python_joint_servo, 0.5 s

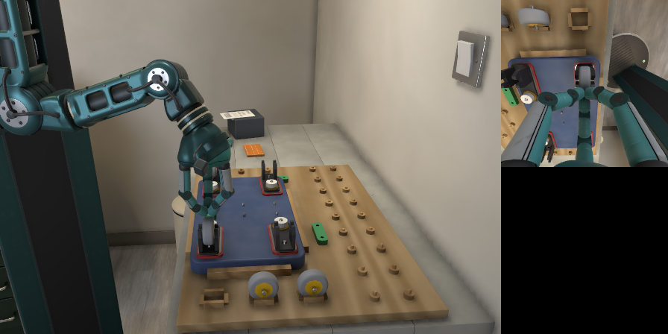R joints -49 -10 118 -15 -71 -158, 299 210 938, 0 0 -100, -90 -45 0, 1, tips 0 -9 152, 7 4 152, -8 5 151. Torso joints 827. Base. Camera 922 -137 1323, -75 53 -40, 59 81 -1
arm.servo_j([-0.852, -0.168, 2.059, -0.261, -1.241, -2.751])
arm.gripper.move(0.001)
arm.move_thumb(0.000, -0.009, 0.152)
arm.move_index(0.007, 0.004, 0.152)
arm.move_middle(-0.008, 0.005, 0.151)
torso.move(0.827)
base.move(0.000, 0.000, 0.000)

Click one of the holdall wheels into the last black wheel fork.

arm.servo_j([-0.806, -0.164, 2.014, -0.236, -1.192, -2.786])
arm.gripper.move(0.004)
arm.move_thumb(0.000, -0.010, 0.153)
arm.move_index(0.009, 0.005, 0.153)
arm.move_middle(-0.009, 0.005, 0.153)
